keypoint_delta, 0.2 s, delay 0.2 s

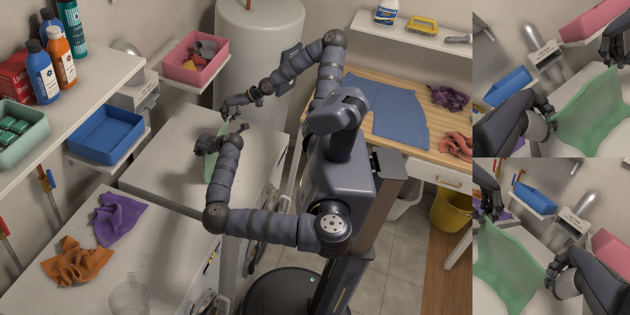R 35 1180 1395, -23 97 -9, -97 -22 14, 3, tips 15 40 122, 21 57 124, 4 58 124, -13 55 121, -28 57 109. L -44 1180 1198, -9 96 25, 79 23 -57, 3, tips 16 -40 122, 21 -57 125, 4 -59 124, -13 -54 122, -28 -56 109. Base. Camera 2224, 4 71 70, 100 -6 0

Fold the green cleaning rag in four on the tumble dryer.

R486454474486498500495498497t501502499i500498499m500500500r500500500 L494454471490498506496499500t500498499i500502499m500499500r500500500l500500500 B500500500
